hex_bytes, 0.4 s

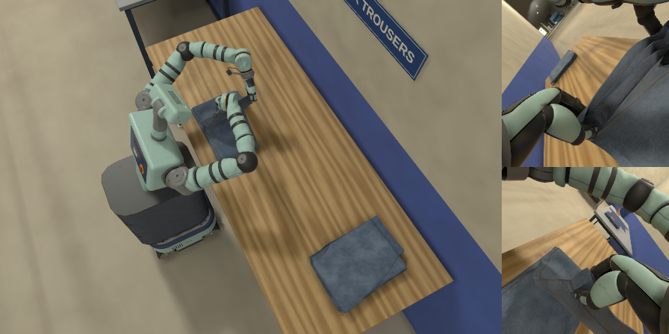R -181 1508 1055, 0 100 0, -45 0 89, 2, tips 13 34 103, 17 49 105, 3 48 105. L -39 1509 1125, 0 100 0, -45 0 90, 4, tips 14 -32 103, 18 -50 105, 4 -49 105. Base. Camera 1710, -2 90 45, 100 3 0

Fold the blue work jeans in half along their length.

800820801800800800FFF800800800800800800800800800800820801800800800FFF8008008008008008008008008007FF7E5800
